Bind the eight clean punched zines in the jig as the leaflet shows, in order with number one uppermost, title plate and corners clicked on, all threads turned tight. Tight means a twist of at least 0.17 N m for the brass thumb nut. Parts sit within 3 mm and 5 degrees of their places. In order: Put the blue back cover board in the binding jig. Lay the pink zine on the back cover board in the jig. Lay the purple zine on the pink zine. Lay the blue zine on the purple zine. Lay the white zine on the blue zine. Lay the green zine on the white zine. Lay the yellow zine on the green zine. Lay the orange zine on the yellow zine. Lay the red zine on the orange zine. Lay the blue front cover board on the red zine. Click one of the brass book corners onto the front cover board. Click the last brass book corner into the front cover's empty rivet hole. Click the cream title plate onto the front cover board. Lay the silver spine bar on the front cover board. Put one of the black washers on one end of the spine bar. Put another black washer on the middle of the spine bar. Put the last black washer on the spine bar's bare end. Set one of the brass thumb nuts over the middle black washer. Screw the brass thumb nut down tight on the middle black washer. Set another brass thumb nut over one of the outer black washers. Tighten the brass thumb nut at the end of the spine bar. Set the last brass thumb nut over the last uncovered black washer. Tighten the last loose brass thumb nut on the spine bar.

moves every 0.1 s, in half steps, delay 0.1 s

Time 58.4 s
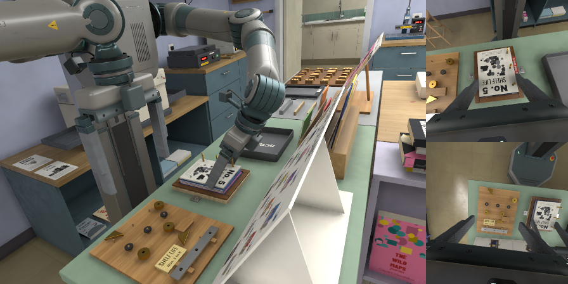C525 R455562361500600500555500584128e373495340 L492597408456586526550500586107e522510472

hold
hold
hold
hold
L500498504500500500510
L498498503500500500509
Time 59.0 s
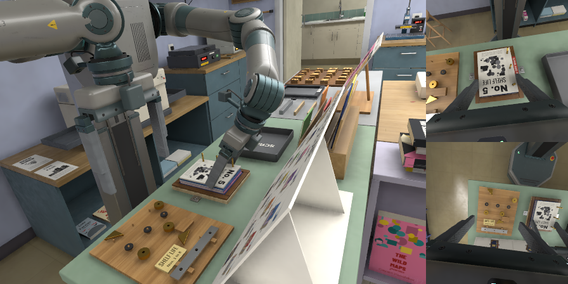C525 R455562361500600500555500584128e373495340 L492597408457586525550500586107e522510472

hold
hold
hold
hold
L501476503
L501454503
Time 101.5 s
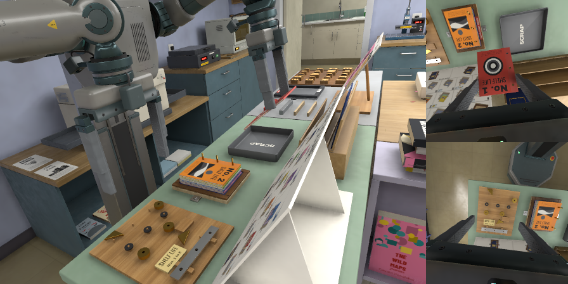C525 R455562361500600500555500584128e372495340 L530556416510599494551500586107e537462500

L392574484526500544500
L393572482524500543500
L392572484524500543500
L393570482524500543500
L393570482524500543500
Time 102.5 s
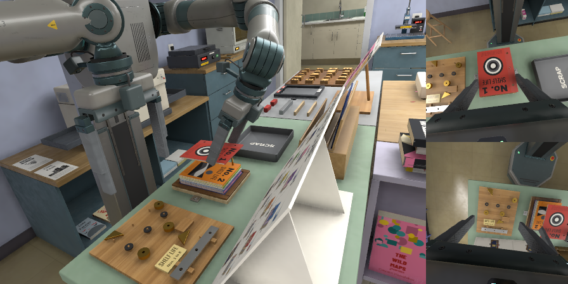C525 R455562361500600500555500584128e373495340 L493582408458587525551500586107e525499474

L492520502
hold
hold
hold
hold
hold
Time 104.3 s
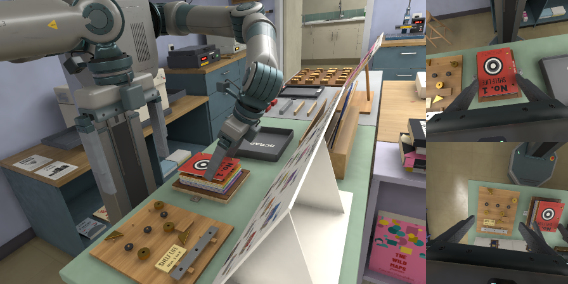C525 R455562361500600500555500584128e373495340 L491592408457587525550500587107e523506472

L498508503
hold
hold
L498508503496500503510
L498508503496500503509
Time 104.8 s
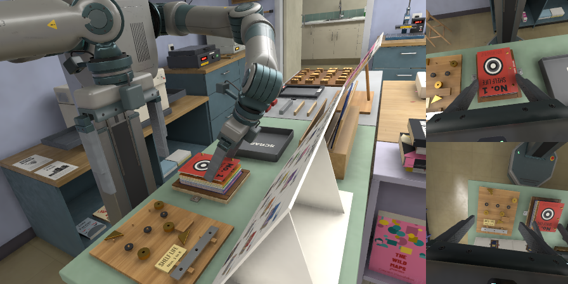C525 R455562361500600500555500584128e373495340 L491592408458587526550499586117e523507472

L498504503
hold
hold
hold
hold
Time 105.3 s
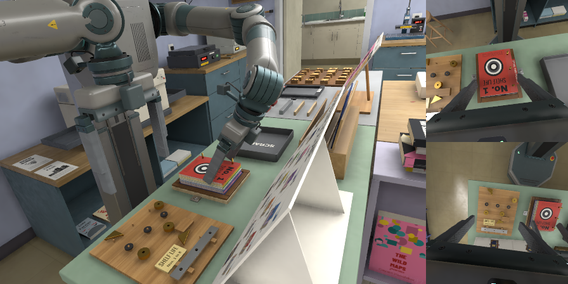C525 R455562361500600500555500584128e373495340 L491593408457587525550500587116e524507473

hold
L501470503
L504444505499500497500e506462501
L519432506494500490500e516436511
L538440510490500481500e526428524
L563450514482500471500
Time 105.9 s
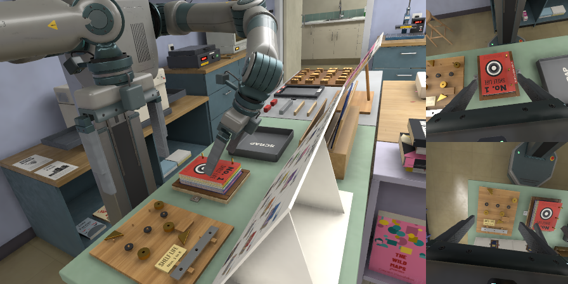C525 R455562361500600500555500584128e373495340 L494585408460589523550500586116e526499475

L582454518479500463505
L592454519475500459500
L595454519474500456500
L595454519474500456500
L595452519474500456500
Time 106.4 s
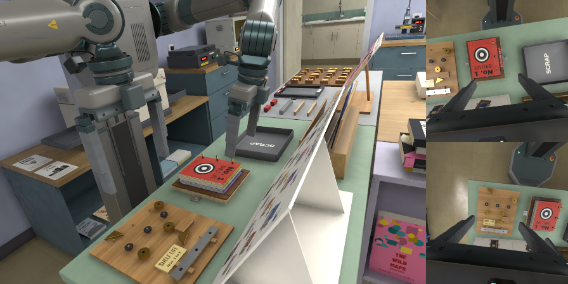C525 R455562361500600500555500584128e372495340 L511576411487599507550500587121e534481486

L597450520474500456500
L597450520474500456500e511420550
L597448520474502456500e507420550
L597448520474502456500
L595446519474500456500
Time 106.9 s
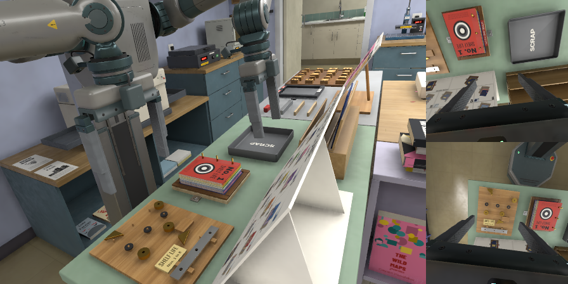C525 R455562361500600500555500584128e372495340 L531567415517598490551500586121e537464497

L595446519474500456500
L595444519474500456500
L596444521474500456500
L594444520474500456500
L593444522474500456500e524504552
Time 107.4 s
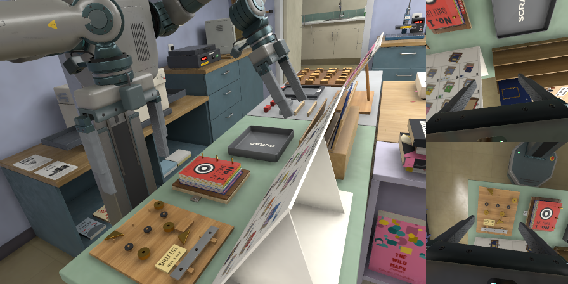C525 R455562361500600500555500584128e372495340 L550556418545585473551500586121e538454507

L590446520474500456500e529520551
L585454515477500460500
L576480508481500469500
L563508498488500477500
L548528492
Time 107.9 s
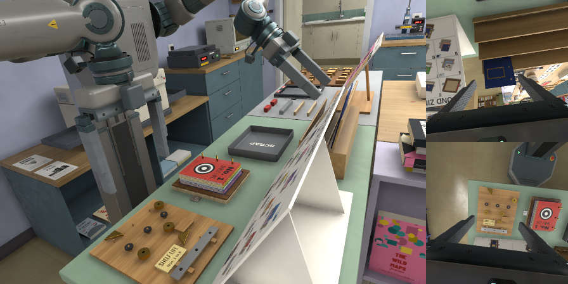C525 R455562361500600500555500584128e372495340 L566550420564567462551500586121e543459515

L533534491
L519524495
L510512499498500499500
hold
hold
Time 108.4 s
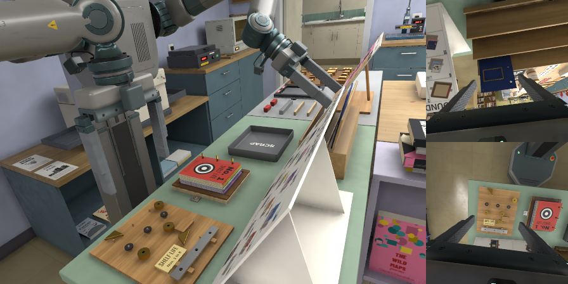C525 R455562361500600500555500584128e372495340 L571555419566564461551500586121e544464513

L498498503
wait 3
L505504498
L512512495e507528495
L520520488e514550496
L526526487
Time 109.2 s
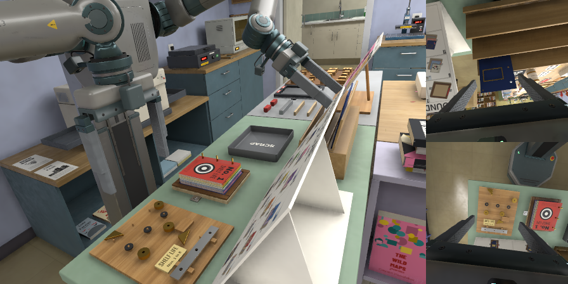C525 R455562361500600500555500584128e372495340 L572556418566564461551500586121e545466513

L526524487
L521518491
L512510495
hold
hold
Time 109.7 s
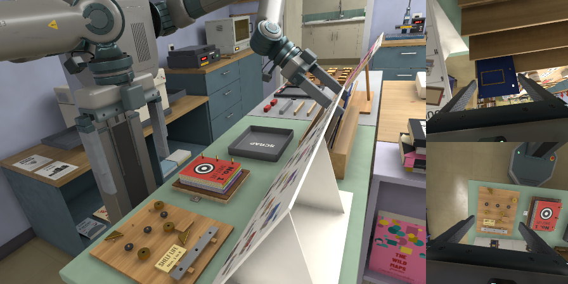C525 R455562361500600500555500584128e372495340 L576560415566565461551500586121e546472513

hold
L500498504500500500460
L500498504500500500460
L500498504500500500460
L499498502500500500490
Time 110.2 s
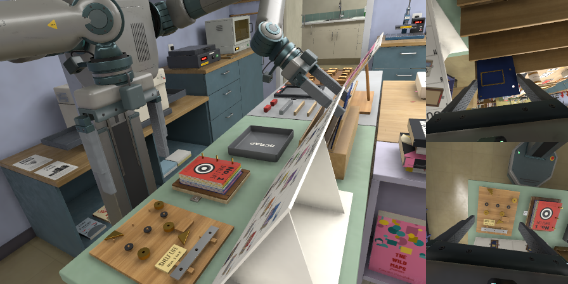C525 R455562361500600500555500584128e372495340 L576560415566565461551500586113e546472513

L499498502500500500490
L499498502500500500490
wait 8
L502478501
L505456498
L509420496
L515394494
L516376493
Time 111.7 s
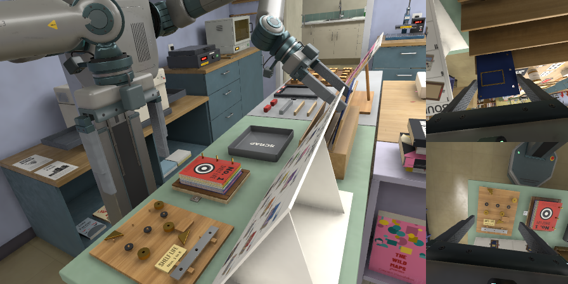C525 R455562361500600500555500584128e372495340 L577553414566565461551500586113e545466514

L516374493
L500392496505500507500
L482416499509498517500
L457448503515498527500
L437474506520500534500e477464483
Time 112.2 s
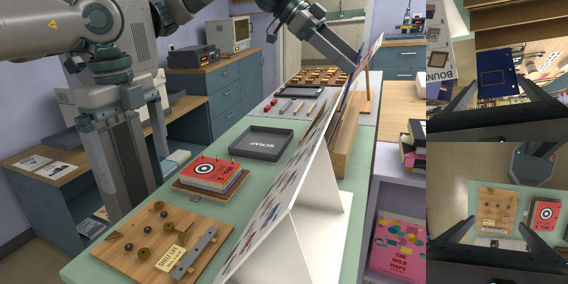C525 R455562361500600500555500584128e372495340 L578532413563569464550500586113e541453517

L421494506523500540500
L411508508524500543500
L403526505526500544500
L397544504526500544500
L388564499526500544500
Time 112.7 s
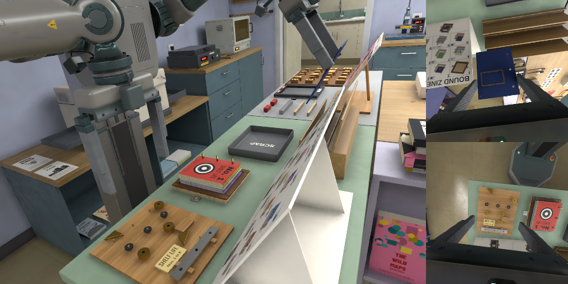C525 R455562361500600500555500584128e372495340 L562532414541588477550500587113e538451511

L380580497526500544500
L377588495524500543500
L375590494524500543500
L373590493524500543500e488576427
L373590493526500544500e485584425
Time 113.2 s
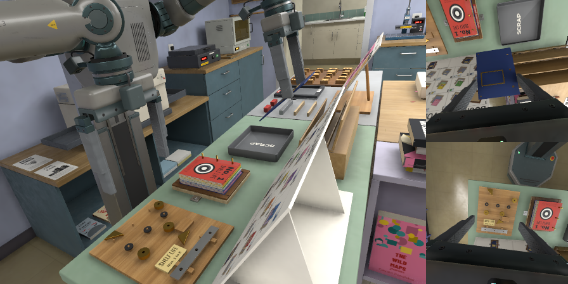C525 R455562361500600500555500584128e372495340 L539549412513599493550499587113e537463498

L372588495526500544500e482590426
L372588495525500546500e479598427
L373588493523500545500
L373586493524500543500
L375584494524500543500
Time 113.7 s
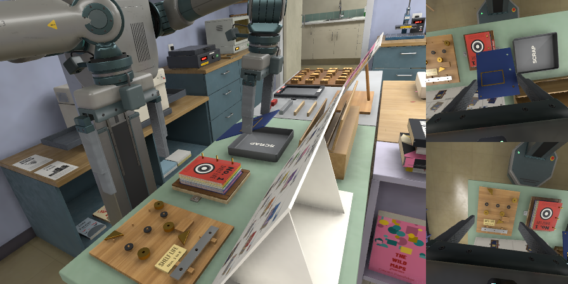C525 R455562361500600500555500584128e372495340 L514567410483598511550500587113e533481484

L379580495523500540500
L397570495519500536500
L420558496514500528500
L450544500
L473534503504500509500
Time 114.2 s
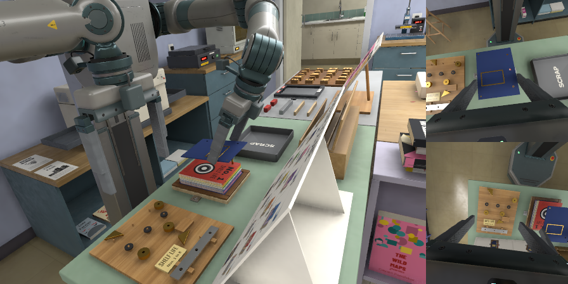C525 R455562361500600500555500584128e373495340 L493582408459588524550500586113e526500474

L489522503
hold
hold
hold
hold
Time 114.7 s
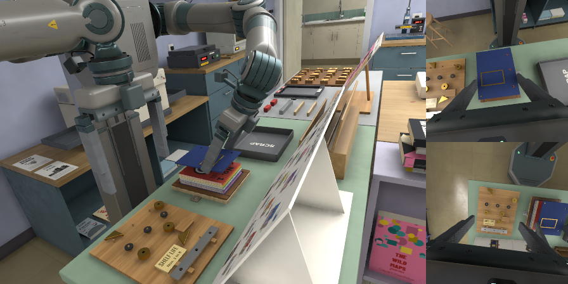C525 R455562361500600500555500584128e373495340 L491586408457587525550500586113e525503473

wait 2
L500500504
L500502504
L497508505
L497512505
L497516505
L497518505
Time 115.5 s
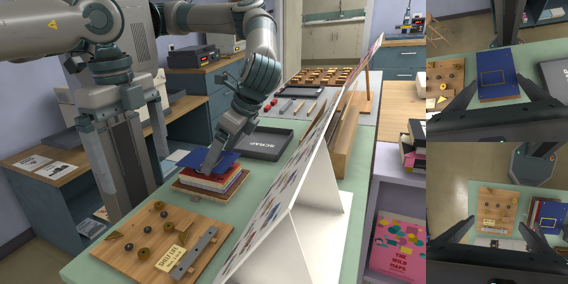C525 R455562361500600500555500584128e373495340 L490588409457587525550500586113e525504474

L498522503
L498524503
L498524503
L498520503500500500500
hold
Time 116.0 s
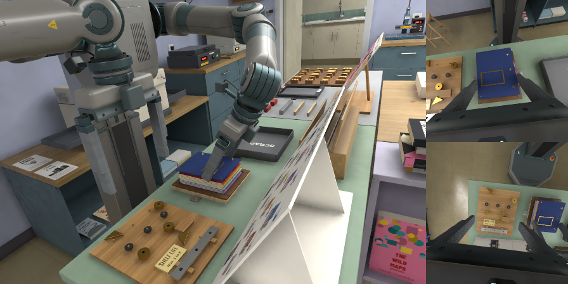C525 R455562361500600500555500584128e373495340 L490592409457587526550500586113e524507473

L498508503
hold
hold
L498508503497500501510
L498508503497500501509
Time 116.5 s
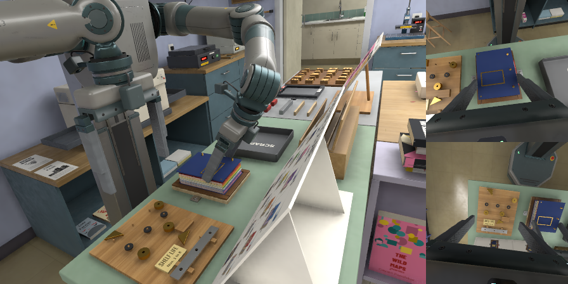C525 R455562361500600500555500584128e373495340 L490593409458587526550498586120e523507472

hold
hold
hold
hold
hold
